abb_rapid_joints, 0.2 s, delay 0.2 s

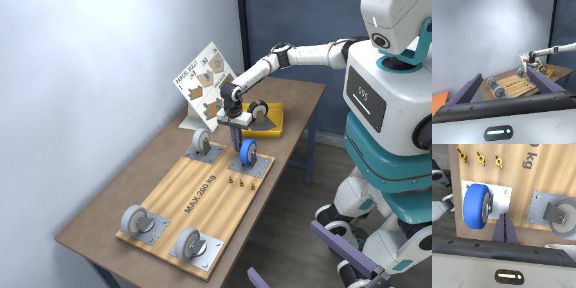R joints 67 52 -73 97 -104 90 -12, 476 -287 75, 1 0 -100, 82 -58 1, 3. L joints 10 71 21 81 -34 83 -62, 460 406 427, 46 -89 -7, -89 -46 3, 128. Torso joints 330. Base. Camera 536 686 919, 2 -77 -64, -98 10 -15
T_ROB_R: MoveAbsJ [66.7,52.5,-73.1,97.0,-104.3,89.5,-12.4], vmax, fine, tool0;
T_ROB_R: g_MoveTo 2.7;
T_ROB_L: MoveAbsJ [10.2,70.6,20.6,80.7,-34.5,82.7,-61.8], vmax, fine, tool0;
T_ROB_L: g_MoveTo 128.0;
Set_torso [330.2];
Set_base [0.0,0.0,0.0];

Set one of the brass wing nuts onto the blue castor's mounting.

T_ROB_R: MoveAbsJ [65.1,54.1,-73.5,98.1,-104.9,88.0,-12.7], vmax, fine, tool0;
T_ROB_R: g_MoveTo 0.0;
T_ROB_L: MoveAbsJ [10.1,70.6,20.7,80.7,-34.5,82.6,-61.7], vmax, fine, tool0;
